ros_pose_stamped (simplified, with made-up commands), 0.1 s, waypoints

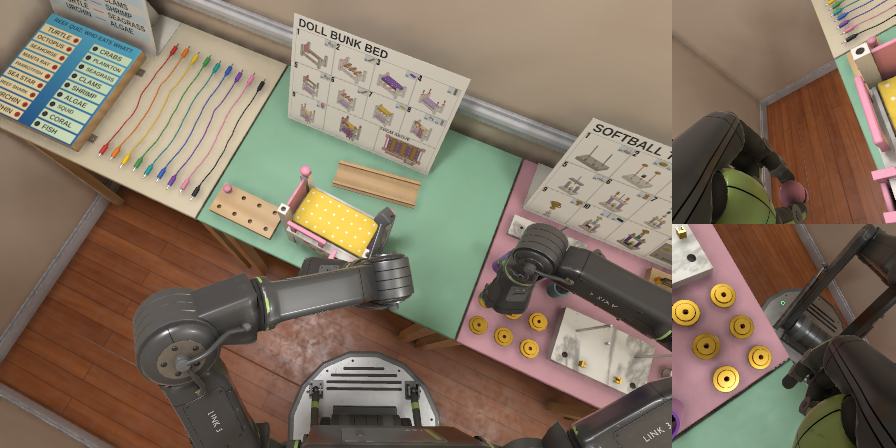R 370 -241 953, 42 0 -91, -91 1 -42, 40, tips 15 9 124, 15 85 126, 6 44 74, -10 40 66, -21 39 60. L 362 115 1012, -1 0 -100, -19 -98 0, 8, tips 16 -30 124, 16 -60 126, 7 -45 63, -10 -43 56, -22 -42 51. Base. Camera 209 85 1829, 31 1 -95, 1 -100 -1
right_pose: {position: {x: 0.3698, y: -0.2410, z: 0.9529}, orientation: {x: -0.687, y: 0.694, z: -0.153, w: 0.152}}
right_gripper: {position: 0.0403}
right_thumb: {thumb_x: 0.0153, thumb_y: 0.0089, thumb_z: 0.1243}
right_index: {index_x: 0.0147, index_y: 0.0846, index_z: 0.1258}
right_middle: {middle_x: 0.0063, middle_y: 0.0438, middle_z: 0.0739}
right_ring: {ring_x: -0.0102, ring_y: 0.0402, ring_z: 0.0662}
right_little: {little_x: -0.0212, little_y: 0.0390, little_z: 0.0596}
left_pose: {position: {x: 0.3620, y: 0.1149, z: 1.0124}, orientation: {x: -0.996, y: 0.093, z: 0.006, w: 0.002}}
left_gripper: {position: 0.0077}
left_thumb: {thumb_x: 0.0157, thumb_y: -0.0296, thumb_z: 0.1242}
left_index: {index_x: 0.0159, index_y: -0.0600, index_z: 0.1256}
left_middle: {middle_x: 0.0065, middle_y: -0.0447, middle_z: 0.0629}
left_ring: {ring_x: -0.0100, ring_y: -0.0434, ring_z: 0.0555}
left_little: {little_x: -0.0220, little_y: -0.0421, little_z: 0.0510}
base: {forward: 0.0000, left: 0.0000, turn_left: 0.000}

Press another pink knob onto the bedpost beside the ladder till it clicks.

right_pose: {position: {x: 0.3702, y: -0.2409, z: 0.9531}, orientation: {x: -0.692, y: 0.689, z: -0.155, w: 0.149}}
right_gripper: {position: 0.0406}
right_thumb: {thumb_x: 0.0152, thumb_y: 0.0092, thumb_z: 0.1243}
right_index: {index_x: 0.0147, index_y: 0.0848, index_z: 0.1258}
right_middle: {middle_x: 0.0063, middle_y: 0.0437, middle_z: 0.0735}
right_ring: {ring_x: -0.0103, ring_y: 0.0405, ring_z: 0.0656}
right_little: {little_x: -0.0208, little_y: 0.0391, little_z: 0.0596}
left_pose: {position: {x: 0.3651, y: 0.0886, z: 1.0226}, orientation: {x: -0.978, y: 0.210, z: 0.005, w: -0.001}}
left_gripper: {position: 0.0000}
left_thumb: {thumb_x: 0.0169, thumb_y: -0.0470, thumb_z: 0.1192}
left_index: {index_x: 0.0184, index_y: -0.0428, index_z: 0.1187}
left_middle: {middle_x: 0.0065, middle_y: -0.0447, middle_z: 0.0628}
left_ring: {ring_x: -0.0101, ring_y: -0.0437, ring_z: 0.0552}
left_little: {little_x: -0.0216, little_y: -0.0421, little_z: 0.0512}
base: {forward: -0.0002, left: -0.0007, turn_left: 0.001}
